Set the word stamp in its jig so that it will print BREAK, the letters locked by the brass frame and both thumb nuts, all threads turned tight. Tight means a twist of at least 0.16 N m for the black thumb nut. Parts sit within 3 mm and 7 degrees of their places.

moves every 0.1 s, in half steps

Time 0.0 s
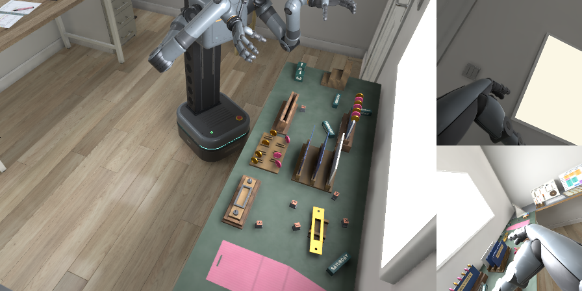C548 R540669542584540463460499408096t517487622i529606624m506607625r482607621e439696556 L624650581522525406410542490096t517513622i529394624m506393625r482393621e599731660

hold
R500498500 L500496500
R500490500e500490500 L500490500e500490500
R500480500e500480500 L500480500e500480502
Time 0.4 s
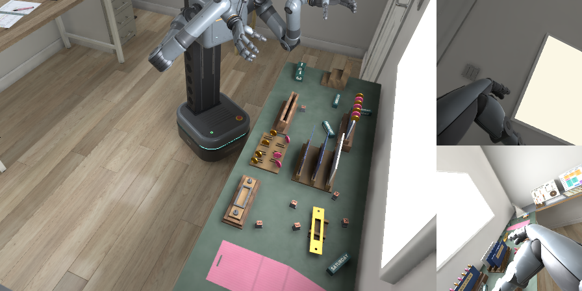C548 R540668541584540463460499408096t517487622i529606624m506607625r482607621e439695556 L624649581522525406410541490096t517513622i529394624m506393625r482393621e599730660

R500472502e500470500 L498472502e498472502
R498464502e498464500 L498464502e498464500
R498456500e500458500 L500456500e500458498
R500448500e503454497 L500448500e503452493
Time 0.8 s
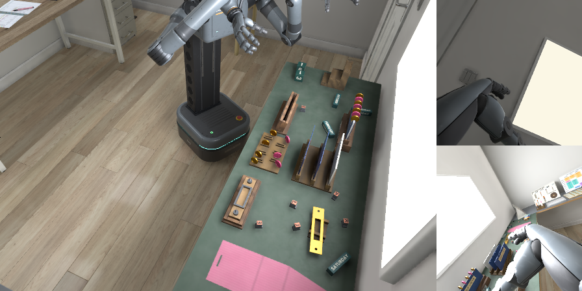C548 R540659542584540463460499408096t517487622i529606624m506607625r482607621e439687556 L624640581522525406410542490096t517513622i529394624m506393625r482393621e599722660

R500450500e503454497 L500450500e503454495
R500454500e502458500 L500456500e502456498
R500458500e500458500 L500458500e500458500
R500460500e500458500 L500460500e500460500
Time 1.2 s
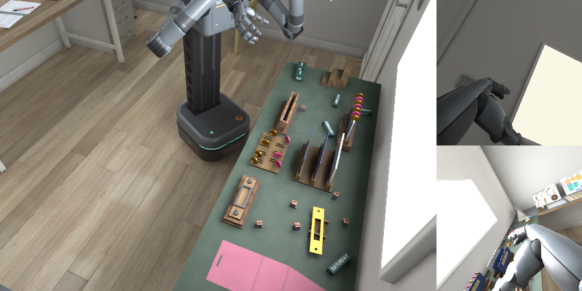C548 R540649542584540463460499408096t517487622i529606624m506607625r482607621e439677556 L624630581522525406410542490096t517513622i529394624m506393625r482393621e600712659

R500462500e500462500 L500462500e500462502
R500460500e500462500 L500460502e500460500
R500460500e498460500 L500460502e498462500
R500460500e500458500 L500460500e500460500
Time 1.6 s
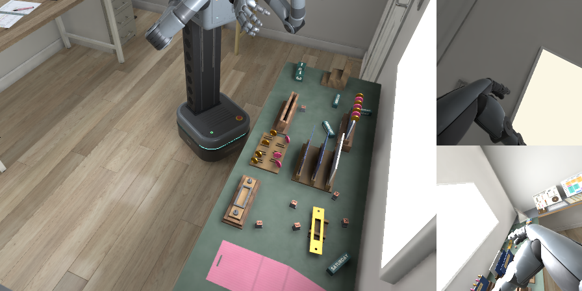C548 R540640541584540463460499408096t517487622i529606624m506607625r482607621e439668556 L624621581522525406410542490096t517513622i529394624m506393625r482393621e600703659

R500462500e500460500 L500460500e500460500
R500462500e498462500 L500462500e498462502
R500460502e498460500 L500462500e498460502
R498458502e500458500 L500460500e500460502
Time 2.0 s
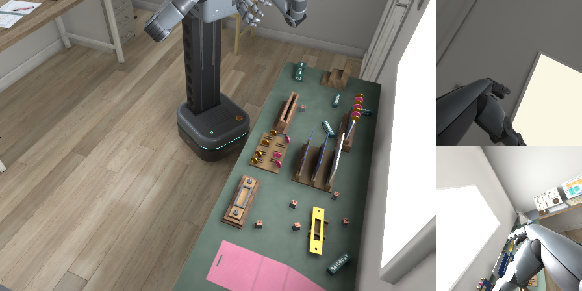C548 R540631542584540463460499408096t517487622i529606624m506607625r482607621e439659556 L624612581522525406410542490096t517513622i529394624m506393625r482393621e599694659

R498458500e500460500 L500458502e502458500
R500458500e500460500 L500458500e502458498
R500462500e500462500 L500462500e498462500
R500462500e500460500 L500462500e498462500
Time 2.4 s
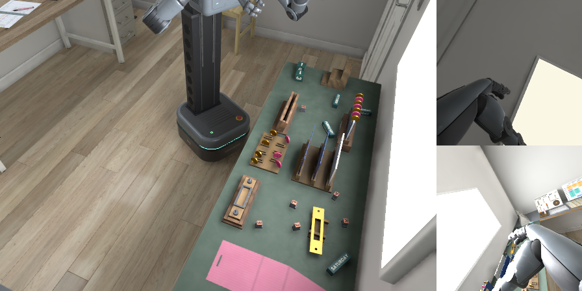C548 R540622542584540463460499408096t517487622i529606624m506607625r482607621e439650556 L624603581522525406410542490096t517513622i529394624m506393625r482393621e600685659

R500460500e500460500 L498460500e500460500
R500460500e500460500 L498460500e500460500
R500460500e500460500 L500458502e500460500
R500462500e500460500 L500460502e500460500
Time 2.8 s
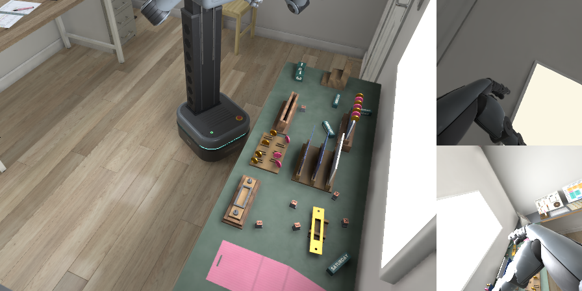C548 R540613541584540463460499408096t517487622i529606624m506607625r482607621e439641556 L624594581522525406410542490096t517513622i529394624m506393625r482393621e600676659

R500464500e498462500 L500464500e498464502
R500470502e497466503 L500472500e497468507
R500478502e497474503 L500480500e497476507
R500488500 L500488500e499488504
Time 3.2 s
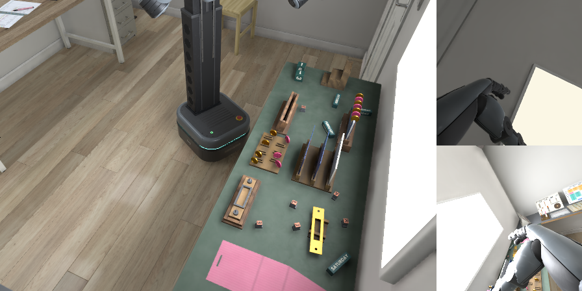C548 R540607542584540463460499408096t517487622i529606624m506607625r482607621e439634556 L624588581522525406410541490096t517513622i529394624m506393625r482393621e599670661

hold
hold
R500512500504500501500e490488502
R498528500509498504500e479482507
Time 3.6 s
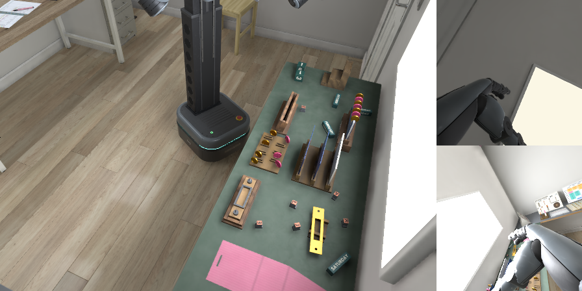C548 R540609542584541464460501408096t517487622i529606623m506607625r482607621e437632556 L624588581522525406410541490096t517513622i529394623m506393625r482393621e599669661

R494550501516498509500
R489574505523496511500
R486596509532494513500
R481610515539494516500e474538520
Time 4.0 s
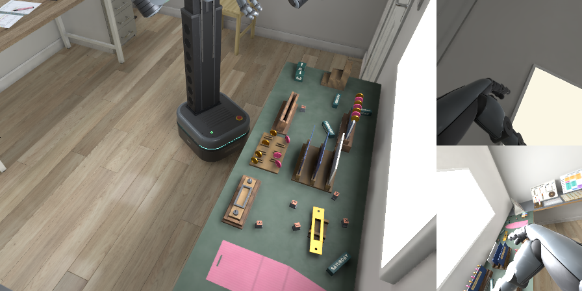C548 R538628544581555477463516409096t517487622i529606623m506607625r482607621e432635559 L624588581522525406410542490096t517513622i529394624m506393625r482393621e599669661

R476614522541496517500e472540521
R472612529541496517500e473538525
R467608536542494515500e464536531
R462604541544494514500e461534536
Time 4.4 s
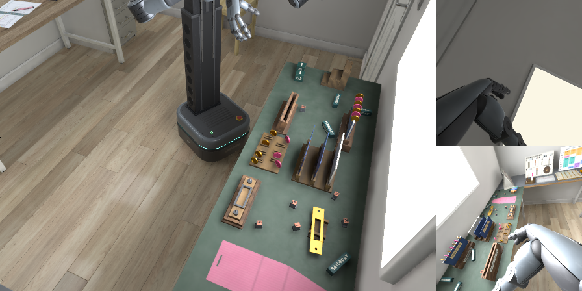C548 R531654551574568500463540416096t517487622i529606623m506607625r482607621e425644565 L624588581522525406410541490096t517513622i529394624m506393625r482393621e599669660

R457598547544496514500e461534538
R455596553546496512500e461534544
R450590561547496510500e457534553
R445584566547498510500
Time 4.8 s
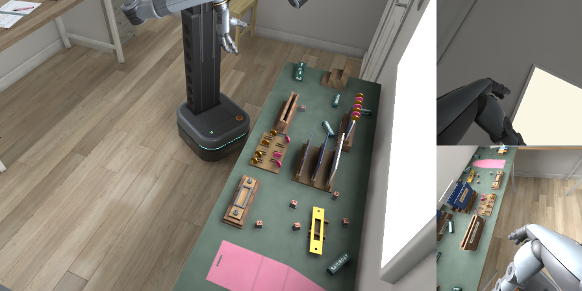C548 R520675564568569527461564434096t517487622i529606623m506607625r482607621e415652575 L624588581522525406410542490096t517513622i529394623m506393625r482393621e599669660

R443576573549500509500
R440568577551500509500
R435560583553500506500e453524583
R435550585554502504500
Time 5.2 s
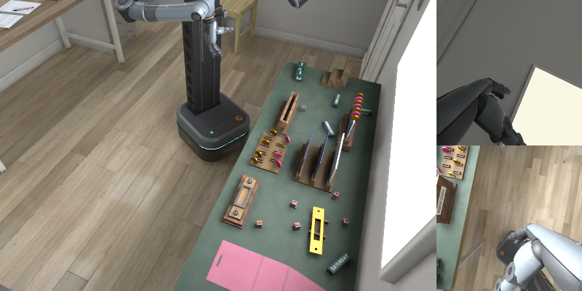C548 R506689583565556552457583464096t517487622i529606623m506607625r482607621e404657592 L624588581522525406410542490096t517513622i529394624m506393625r482393621e599669661

R440536577548506501500
R449524565541506501500
R464514547529504502500
R480508527516502500500
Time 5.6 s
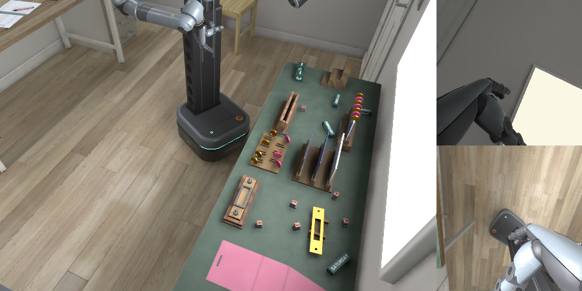C548 R496693596567541562455589489096t517487622i529606623m506607625r482607621e396657608 L624588581522525406410542490096t517513622i529394624m506393625r482393621e599669661

R491504512508500500500
hold
hold
hold
Lm500501500
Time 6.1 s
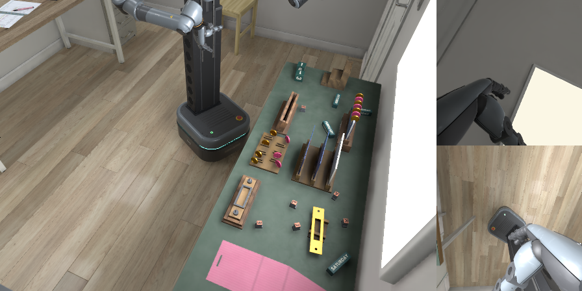C548 R495694597567540563455589491096t517487622i529606623m506607625r482607621e396657610 L624588581522525406410542490096t517513622i529394624m506393625r482393621e599669661

Lm500515500r501508501
Lm500547486r503537497
Li500501500m500555466r505562472
Lm500542454r504555453
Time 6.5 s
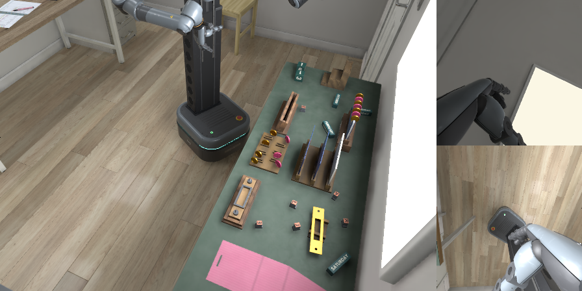C548 R495694597567540563455589491096t517487622i529606623m506607625r482607621e396657610 L624588581522525406410542490080t517513622i529394624m506438611r485432616e599669661

Lm500518465r501528452
hold
Lm500502494r500500490
Lr500499496
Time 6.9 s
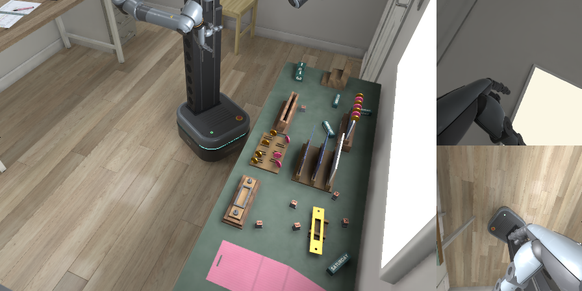C548 R495694597567540563455589491096t517487622i529606623m506607625r482607621e396657610 L624588581522525406410542490071t517513622i529395624m506456576r487460569e599669661

L500506500502500500500t500495502i499510502m500500499
L502518500508502498500t500489502i498516502r500500499
L506536499524504497500i499515501
L510554500544504494500t500490500i499511499
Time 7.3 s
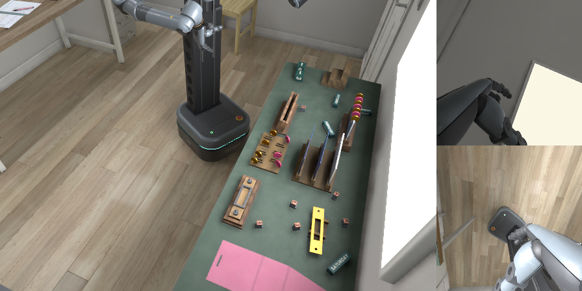C548 R495694597567540563455589491096t517487622i529606623m506607625r482607621e396657610 L624593580521533408410543495054t517504624i528410625m506456575r487460567e600669663

L510562498564504493500t500489500i499510500
L506562492578504492500t500489500i499512500
L506568488584504491500t500488500i500505500
L508582488581506487500t500489500i500505500e531452499
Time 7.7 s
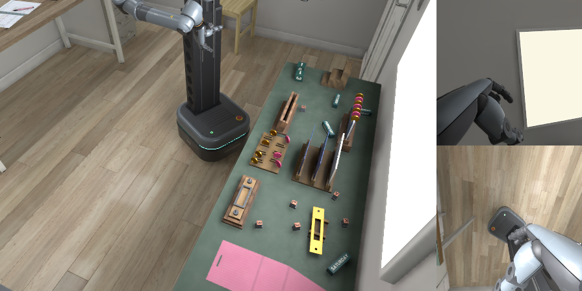C548 R495694597567540563455589491096t517487622i529606623m506607625r482607621e396657610 L627609580523576439413544522035t517491624i526422625m506456575r487460567e607660662

L513598493562510486500t500501500i500501500e520488526
L518612498536516486500t500494499i499512498m500500499r500500499e505532556
L518614500516520488500t500501500i500502500m500500501r500499500e494554573
L515604503508520490500t500496500m500500501r500499500
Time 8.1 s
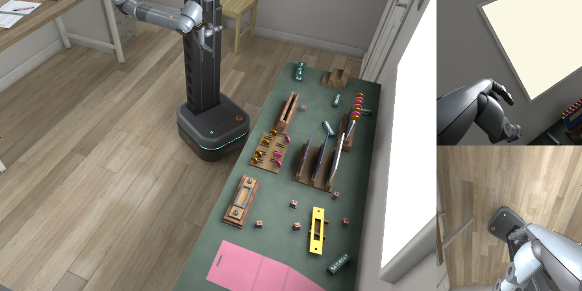C548 R495694597567540563455589491096t517487622i529606623m506607625r482607621e396657610 L630633580527589464421542545026t517485623i526429624m506456574r487460566e609664673

L511582502505516493500t500494500i500503500m500501500r500500499
L506554499501510496500t501481497i499517496m500500497r500500497
L502528500500506498500t500498500i500501500m500500499r500501500
L502510500t500504500i501492501m500500501
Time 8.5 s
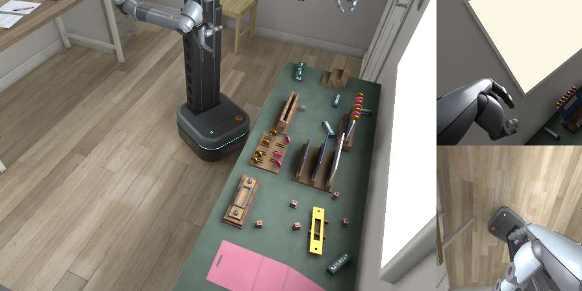C548 R495694597567540563455589491096t517487622i529606623m506607625r482607621e396657610 L632647580527589463427544553011t517474622i525437623m506456573r487460565e607670682

Lr500500502
L500498500500500500500
hold
hold
B500500499
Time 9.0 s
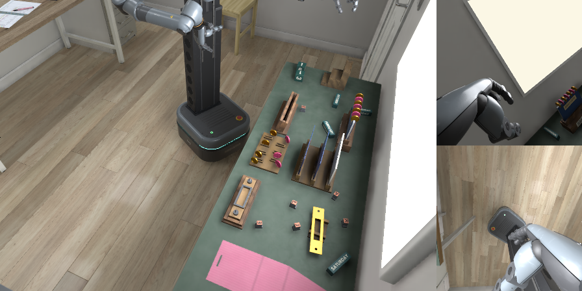C548 R495694597567540563455589491096t517487622i529606623m506607625r482607621e396657610 L632647580527589463428544553025t517482623i526425625m506457575r487460567e607670682

B500500491
B500500475
B500500457
L495500497 B500500443
